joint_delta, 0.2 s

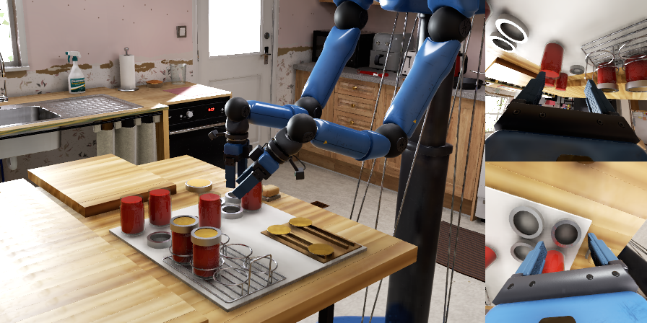R joints -13 28 78 0 -105 -116, 583 -101 76, 0 0 -100, -78 -63 0, 80. L joints 2 26 84 25 -74 -36, 706 147 153, 56 -39 -73, 57 82 0, 77. Torso joints 835. Base. Camera 1396 1383 669, -47 -83 -30, -87 49 1

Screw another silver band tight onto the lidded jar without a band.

R501494483500524508500 B500500500
